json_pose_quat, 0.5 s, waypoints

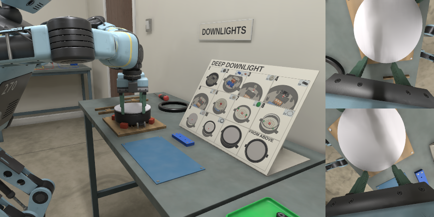R 536 -72 82, 0 -1 -100, 100 0 0, 67. L 536 77 82, 1 2 -100, -100 0 -1, 66. Base. Camera 512 -928 335, 15 95 -28, 99 -16 1
{"right": {"position": [0.536, -0.072, 0.082], "rotation": [0.005, 0.706, 0.708, -0.004], "gripper": 0.067}, "left": {"position": [0.536, 0.077, 0.082], "rotation": [0.010, -0.706, 0.709, 0.005], "gripper": 0.066}, "base": [0.000, 0.000, 0.000]}

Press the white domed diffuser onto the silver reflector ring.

{"right": {"position": [0.536, -0.068, 0.081], "rotation": [-0.001, 0.705, 0.709, 0.002], "gripper": 0.086}, "left": {"position": [0.536, 0.073, 0.082], "rotation": [0.004, -0.704, 0.710, -0.001], "gripper": 0.086}}
